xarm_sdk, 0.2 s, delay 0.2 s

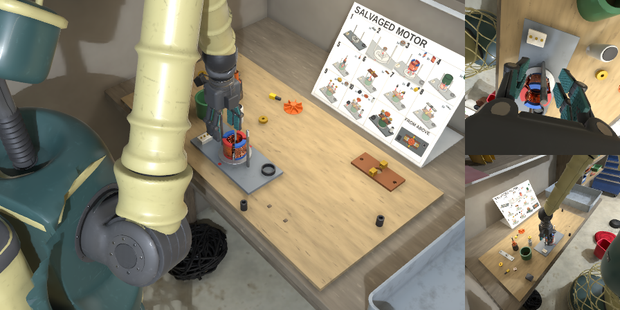R 583 -97 95, -1 0 -100, 91 -42 -1, 57. Base. Camera -371 -651 1068, 62 35 -70, 46 -89 -3
arm.set_servo_cartesian([582.8, -96.7, 95.3, -179.6, 0.3, 65.1])
arm.set_gripper_position(432)
base.move(0.0, 0.0, 0.0)

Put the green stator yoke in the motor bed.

arm.set_servo_cartesian([599.1, -32.6, 121.8, -179.7, 0.3, 65.1])
arm.set_gripper_position(774)
